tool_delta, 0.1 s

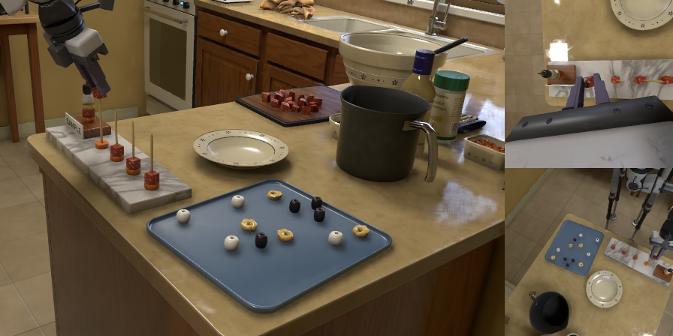R -267 320 1044, 31 88 35, 76 0 -65, 18. Camera 466, 3 41 91, 100 -7 0

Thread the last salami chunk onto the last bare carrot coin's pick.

R495500509500500500495
